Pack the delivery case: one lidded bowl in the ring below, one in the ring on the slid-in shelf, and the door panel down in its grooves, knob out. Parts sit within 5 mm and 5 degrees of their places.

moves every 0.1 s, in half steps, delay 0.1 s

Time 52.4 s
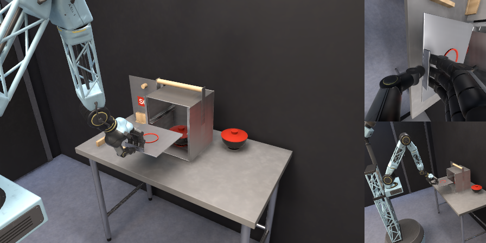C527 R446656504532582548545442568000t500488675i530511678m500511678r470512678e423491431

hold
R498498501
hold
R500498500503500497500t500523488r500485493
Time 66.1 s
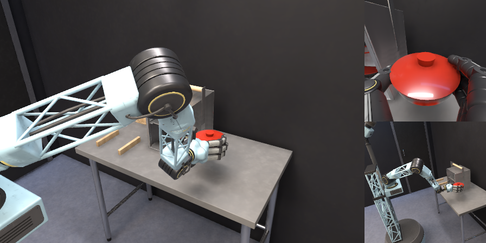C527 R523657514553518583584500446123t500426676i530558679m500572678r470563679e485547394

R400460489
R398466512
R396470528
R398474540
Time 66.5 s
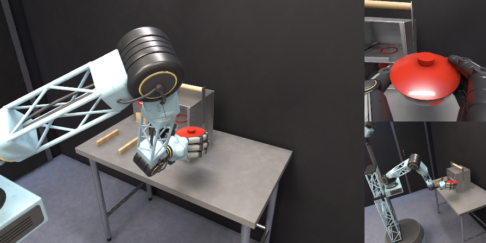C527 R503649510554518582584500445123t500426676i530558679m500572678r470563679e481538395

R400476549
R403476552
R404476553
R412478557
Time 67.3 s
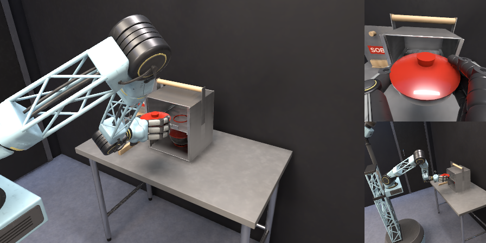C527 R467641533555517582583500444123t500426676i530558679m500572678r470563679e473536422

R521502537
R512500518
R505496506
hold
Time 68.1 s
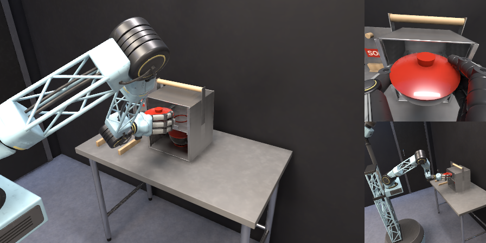C527 R471641543555517582583500445123t500426676i530558679m500572678r470563679e472538426

R540504555
R544502560
R542502561498498501500
R540504558
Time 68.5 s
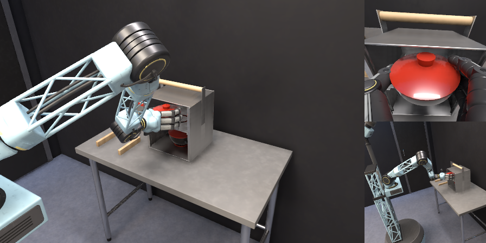C527 R479642554555517582583500444123t500426676i530558679m500572678r470563679e472542430

R538508552t500516502i500500499
R534514547
R530516543
R527514540
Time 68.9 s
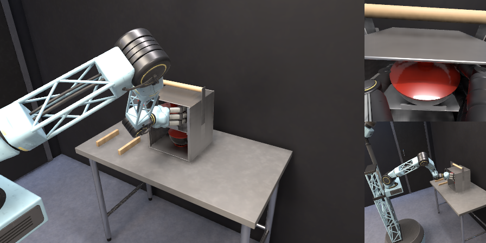C527 R487644566554518582584500445123t500426676i530558678m500572678r470563679e472546435

R528510537
R522504533
R519504526
R511510517
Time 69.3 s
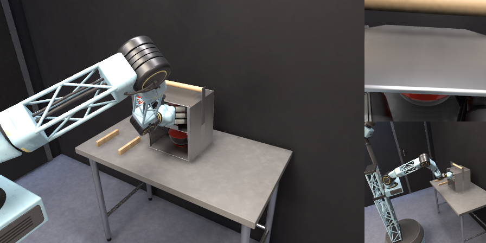C527 R493647575554518582584500445123t500426676i530558678m500572677r470563679e471551439

R505514506
R501510502
hold
hold
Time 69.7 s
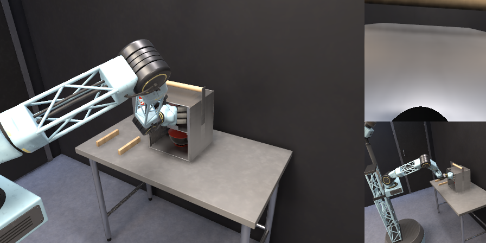C527 R495648577554517582584500445123t500426676i530558678m500572678r470563679e471554440

R499508498t500508501m500491501r500497500
R499510498t500501500m500500501r500500501
Rt500499500i500501500m500501500r500501500
Rr500501500
Rt500499500i500501500m500501500r500501500
Rt500498500i500501500r500502500
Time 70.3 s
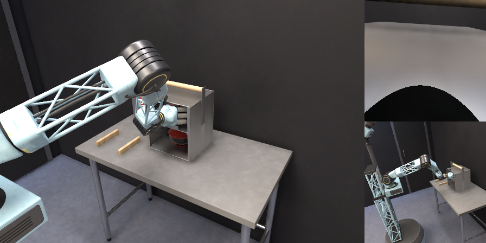C527 R495649577554517582584500445126t500425676i530560678m500574677r470564679e472554441

Rt500495500i500506500m500504500r500506500
Rt500494500i500514500m500507501r500511500
Rt500493500i500517499m500510500r500513499
R497502497t500491500i500520498m500509500r500513499
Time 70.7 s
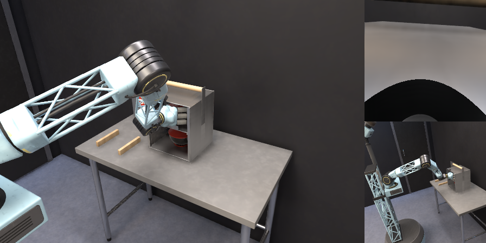C527 R495649577554518582584500445135t500421676i530565678m500579678r470569679e472554441

R493498488t500495500i500519498m500507500r500511499
R482494476t500496500i500509500m500502501
R469492456t500499500i500501501r500503500
R458490439m500497500
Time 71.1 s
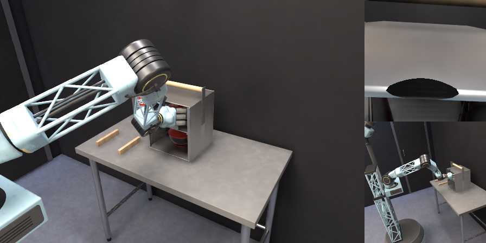C527 R493649574554518582584500445152t500414676i530589677m500589678r470584678e472553439

R450486424i500497501m500497500
R444486419m500497499
R443486418m500499500
R445486421
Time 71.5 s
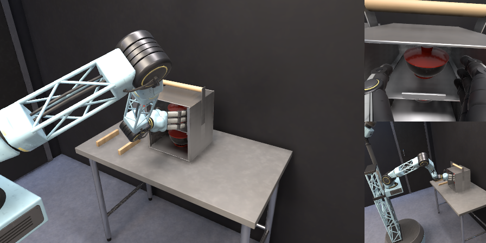C527 R483647559554518582584500445149t500413676i530585678m500585678r470585678e472546433

R455488433
R466492450
R481496474m500499500
R495500491
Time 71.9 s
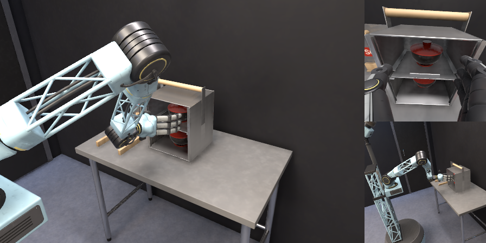C527 R473644545554518582584500445150t500413676i530585678m500585678r470585678e472540427

hold
hold
R512502518t500499500i500502500m500502500r500502500
R526504535
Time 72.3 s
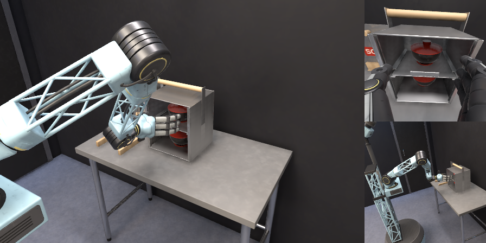C527 R472644544554518582584500445148t500413676i530585678m500584678r470585678e473540427

R540508552502502499500i500501500m500502500
R545508561
R548508567
R548508564e501526520
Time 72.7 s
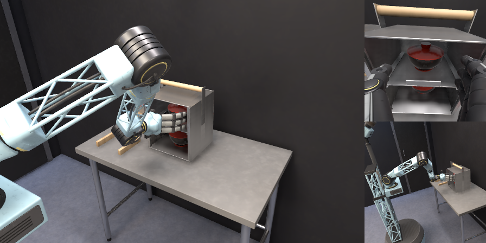C527 R480646554555517582583500444152t500411676i530587678m500587678r470587678e473544431

R540506555e501522517
R533506546e500520518
R525504536e498516517
R523502531e499514511
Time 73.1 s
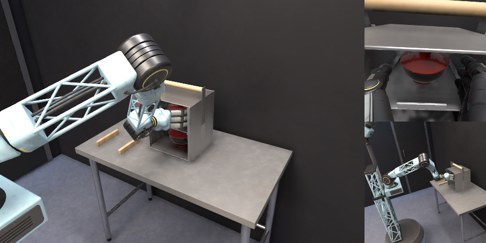C527 R488647566555517582583500444152t500411676i530586678m500587678r470587678e473549436

R520504530
R520504530
R519504529
R516502523
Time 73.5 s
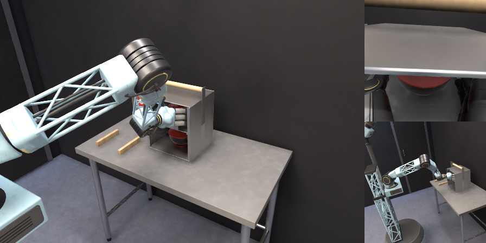C527 R493648573555517582583500445152t500411676i530586678m500587678r470587678e472553438

R511500514
R504500505
hold
hold
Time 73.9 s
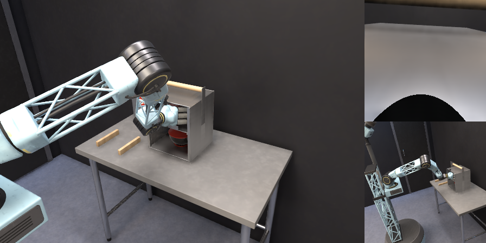C527 R496649577555517582583500445152t500411676i530586678m500587678r470587678e472554440

Rt500503500i500498500m500498500r500498500
Rt500506500i500494500m500495500r500495500
Rt500509500i500492500m500492500r500492500
Rt500510500i500490500m500490500r500490500
Rt500509500i500490500m500490500r500489500
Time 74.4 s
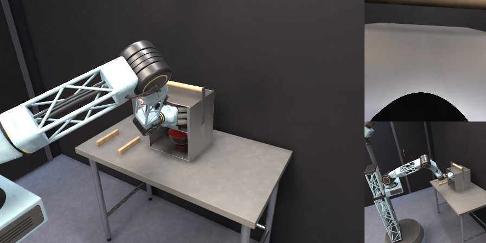C527 R495649577555517582583500445138t500419676i530579678m500580678r470580678e472554440

Rt500507500i500489500m500489500r500489500
Rt500494500i500489500m500489500r500489500
Rt500492500i500489500m500501500r500489500
Rt500501501i500501500m500500501r500501500
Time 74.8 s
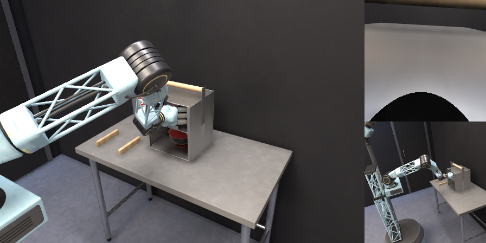C527 R495649576555517582583500444126t500420676i530566678m500570678r470566678e472554440

Rt500511502i500501501m500497501r500501501
Rt500522502i500495500m500489500r500495500
Rt500520501i500492500m500489500r500492500
Rt500517501i500492500m500486500r500492500
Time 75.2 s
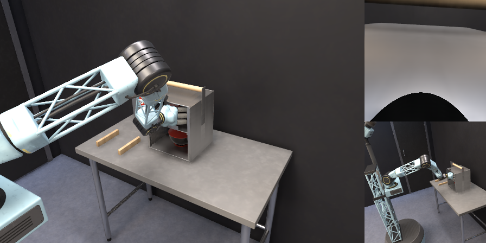C527 R495649577555517582583500445123t500425677i530562679m500571678r470563679e472554440

Rt500516501i500495500m500483501r500493500
Rm500482501
Ri500498500
Ri500500501
hold
R499496498
R497492500
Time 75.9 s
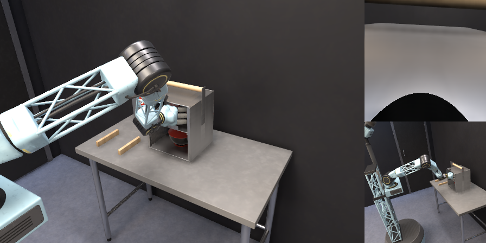C527 R495649577555517582583501445123t500426676i530557679m500571677r470562678e472554440

R497490503
R494494505
R494500505
R496506501
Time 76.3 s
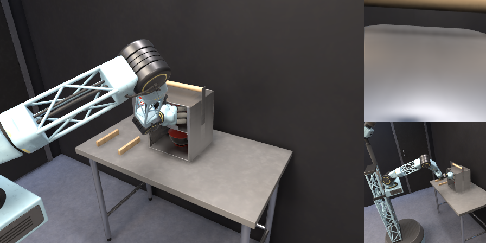C527 R495648577555517582583500444123t500426676i530557679m500572677r470563678e471554440

R497504500
hold
hold
R500500500
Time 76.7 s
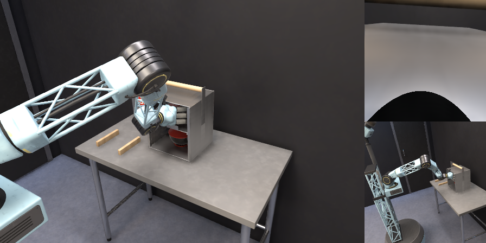C527 R494649578555517582583500444123t500426676i530558679m500572677r470563678e471554441

Rt500512501i500499499m500486501r500494500
Rt500504501i500499500m500495501r500498500
R500502500t500499500i500501500m500501500r500501500
hold
Rt500499500i500502500m500501500r500501500
Ri500502500r500501500
Rt500497500i500505500m500503500r500503500
Rt500494500i500512500m500506500r500508500
Rt500493500i500521499m500508501r500512500
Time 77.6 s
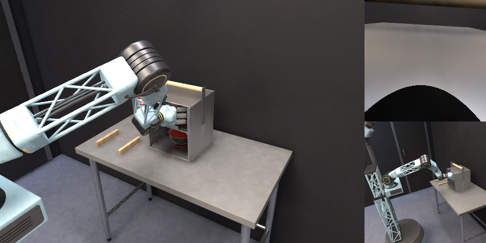C527 R494649578555517582583500445128t500424676i530559679m500575677r470565678e471555441

Rt500492500i500523498m500509501r500513500
R499500498t500495501m500509501r500512500
R493498488t500494500i500507499m500505500r500508500
R482494476t500497500i500501500m500501500
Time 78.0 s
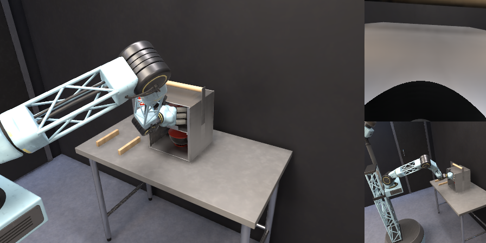C527 R494649578555517582583500444148t500415676i530583678m500586678r470580678e471555441

R469490456t500499500m500498500
R458488439t500501500m500497500
R449486425
R445486418
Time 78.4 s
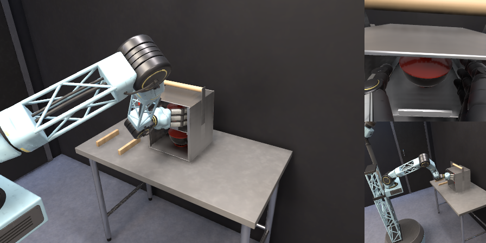C527 R487647567555517582583500445149t500413676i530585678m500585678r470584678e472550437

R444486417
R445488421
R454490434
R468494451
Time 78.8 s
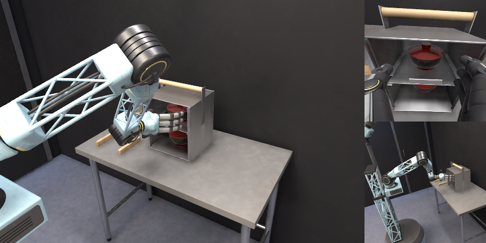C527 R475644549554517582583500445148t500413676i530585678m500585678r470584678e472543430

R484496474
R495498491
hold
hold
hold
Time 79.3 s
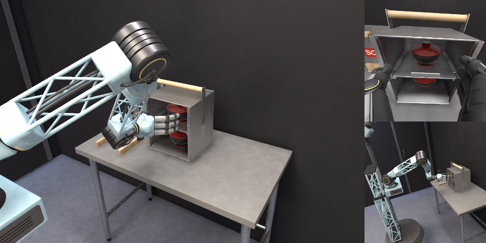C527 R472644544555517582583500445148t500413676i530585678m500585678r470584678e472541428

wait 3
R485502507496500493500t500503500i500496500m500497500r500497500
R465502514491500486500t500507500i500492500m500493500r500493500
R439500524489500480500t500510500i500490500m500490500r500490500
R425498528487500475500t500510500i500490500m500489500r500490500
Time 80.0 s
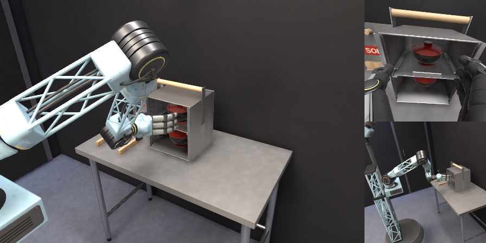C527 R468644546555517582583495445142t500416676i530580678m500581678r470581678e470540432

R414500534483498470500t500508500i500490500m500490500r500490500
R410502538482498468500t500506500i500489500m500490500r500489500
R412500538482498468500t500506500i500489500m500489500r500489500
R417500540482500468500t500506500i500488500m500488500r500489500e437508581
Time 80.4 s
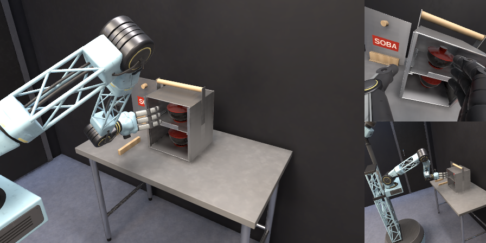C527 R451644552557514581580471448118t500427676i530568678m500568678r470568678e459540450

R422498544482500468500t500508499i500488500m500488500r500489500
R427500547480498470500t500508499i500488500m500489500r500488500
R434498549480498470500t500509500i500489500m500489500r500488500
R444498551482498468500t500509500i500489500m500489500r500488500
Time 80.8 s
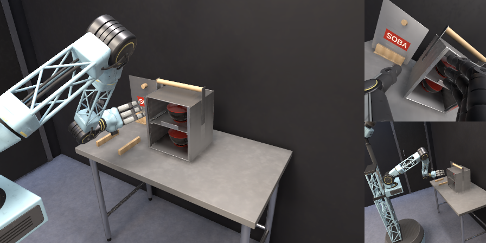C527 R434644562559511580571446455096t500435676i530553678m500554678r470554678e444541466

R458498556482496468500t500510500i500489500m500488500r500489500
R472498560483496470500t500511500i500495500m500489500r500495500
R488494564483496470500t500510500i500495500m500495500r500495500
R501496567480496470500t500511500i500496500m500496500r500495500
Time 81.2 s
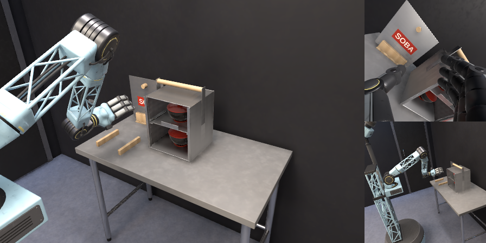C527 R425643572559508580559428464076t500443676i530542678m500542678r470542678e430541476

R508494569480496470500t500511500i500496500
R510494569482496468500t500501500i500499500r500499500e467508522
R513496569482496468500t500505499i500496499m500496499r500496499
R515496568481496471500t500502500i500499500m500499500r500499500
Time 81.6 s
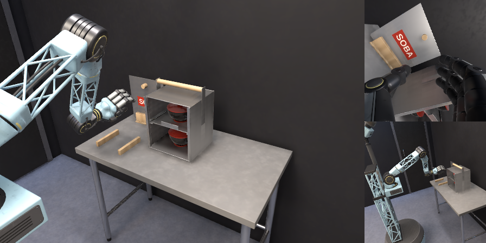C527 R425642588559504581538410477059t500455676i530538678m500537678r470538678e421542482

R513494569481496471500t500505500
R513494569482496468500t500501500
R516496573483496470500t500506499i500497499m500497499r500497499
R520496574483496473500t500501500i500500501m500501500r500501500
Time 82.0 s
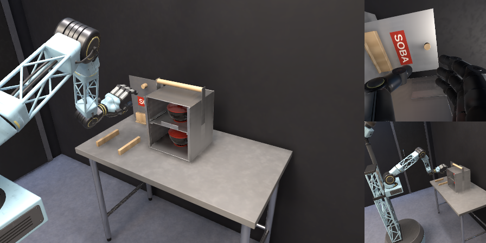C527 R428641604557501582516402490055t500458676i530537678m500536678r470537678e414545487

R526496569486496480500t500502500i500499500m500500499r500499500
R531496563493498488500i500501500m500502500r500502500
R532498549496498495500i500501500r500501500
R524502535e511520504
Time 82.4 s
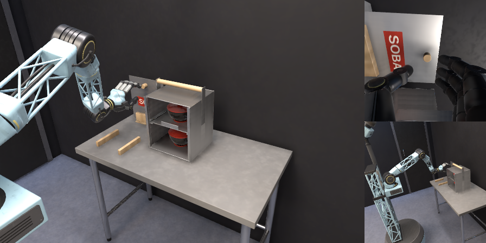C527 R433640619556499583500400499053t500460676i530536678m500536677r470536678e409550491

R514500517e511512501
hold
R502500499
R502498499500500500500
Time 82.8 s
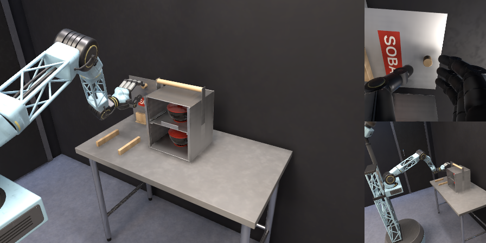C527 R436640624555500583499400500053t500461676i530537678m500537678r470537678e410553492

R503498500t500501500i500498500m500499500r500499500
R506496513t500504500i500495500m500496500r500495500
R513494528i500495500
R519494536501500502500t500505500i500495500m500496500r500495500
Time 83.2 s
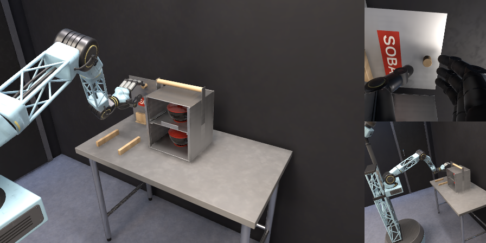C527 R436640624555500583499400500052t500461676i530536678m500536678r470536678e410553492

R521496535t500504500i500495500m500496500r500495500
R520496530t500504500i500495500m500496500r500496500
R517498527t500504500i500495500m500496500r500496500
R510500515t500504500i500495500m500496500r500496500
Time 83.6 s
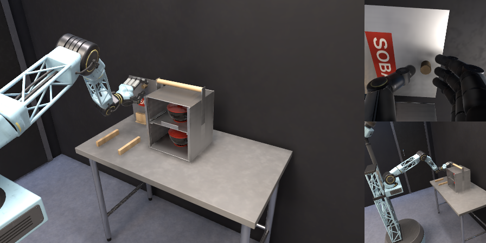C527 R440638632556500583500400500041t500466676i530529678m500531677r470529678e410557493

R504498505t500504500i500495500m500496500r500496500
Rt500504500i500495500r500496500
Rt500504500i500495500m500496500r500496500
Rt500504500i500495500r500496500
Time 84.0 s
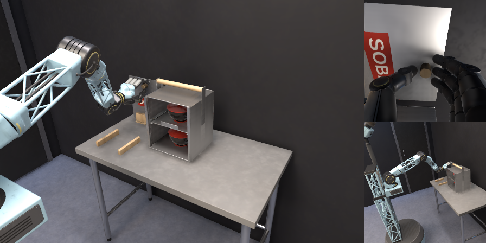C527 R442638635555500583500400500032t500471675i530523678m500526677r470525678e410559494

Rt500504500i500495500m500496500r500496500
Rt500504500i500495500m500496500r500496500
Rt500504500i500495500r500496500
Rt500504500i500495500m500501500r500496500
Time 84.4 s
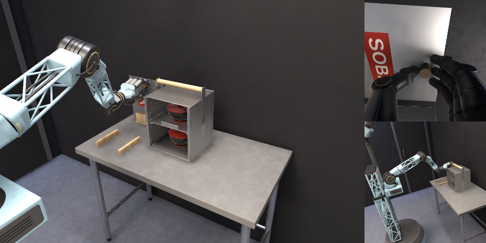C527 R442638635555500583500400500026t500475675i530518678m500523678r470521678e410559494

Rt500499500i500495500r500496500
Ri500495500r500496500
Ri500495500r500496500
Ri500495500r500496500
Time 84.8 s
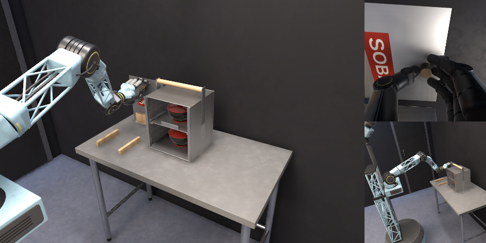C527 R442639635555500583500400500025t500476676i530512678m500524678r470516678e410559494

Rr500496500
Rr500495500
Rr500495500
Rr500501500
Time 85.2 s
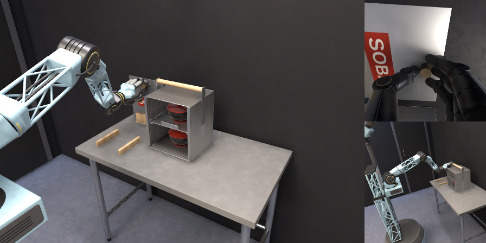C527 R442638635555500583500400500026t500475676i530507678m500524678r470511678e410559494

Rt500506498i500496498m500497499r500499499
Rt500501500i500499500m500499500r500499500
Rt500504500m500496500r500497500
Rt500503500i500499500m500498500r500499500
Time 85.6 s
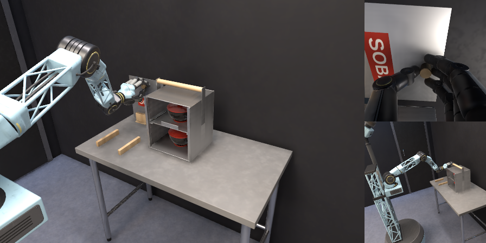C527 R442638635555500583500400500024t500477675i530505677m500524678r470509677e410559494

Rt500509497i500495498m500495499r500497498
R500496500t500515494i500492496m500492497r500494497
R500482500t500514494i500494497
R499460498t500514494i500495498m500490497r500495498
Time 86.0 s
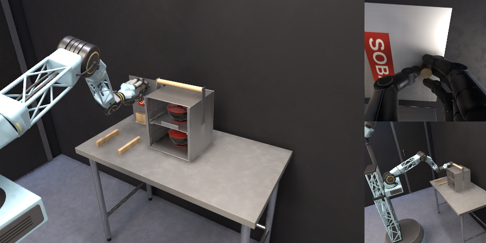C527 R442638635555500583500400500021t500479675i530500675m500523678r470504676e410559494

R500438497t500513495
R500426497
R502414493497500503500
R506406485492500506500m500489497e512416459
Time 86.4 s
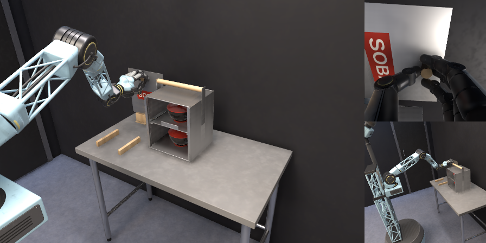C527 R442626634555500583500400500021t500480675i530497674m500524678r470501674e410551491

R513402469485500510500e527402441
R523406455479500515500t500511496m500486495e522390430
R519410448477500516500e506386425
R508410447477500516500e489390426
